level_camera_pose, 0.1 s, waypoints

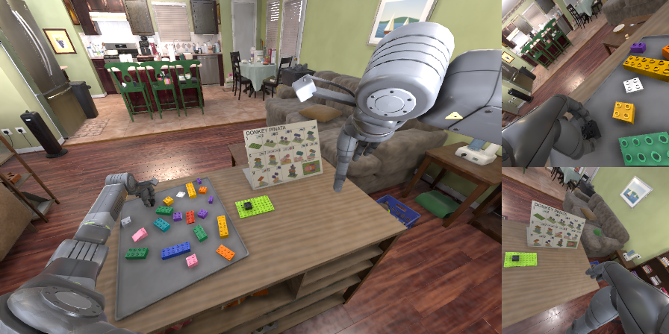R 188 234 315, 0 100 0, 43 0 90, 96, tips 15 -12 123, 21 106 124, 4 106 125, -13 107 122, -28 104 102. L -463 632 605, 0 100 -1, 20 -1 -98, 29, tips 15 -22 125, 25 -65 126, 7 -66 126, -10 -40 66, -21 -39 59. Base. Camera 661, 0 59 81, 100 0 0
R547559329500600500543500590096t500500500i500500500m500500500r500500500l500500500 L384658401500600499520499402029t500500500i500500500m500500500r500500500l500500500 B500500500

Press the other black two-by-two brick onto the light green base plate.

L388649401500600500520500402013t501484496i499508497m500505498r500499498l500500498
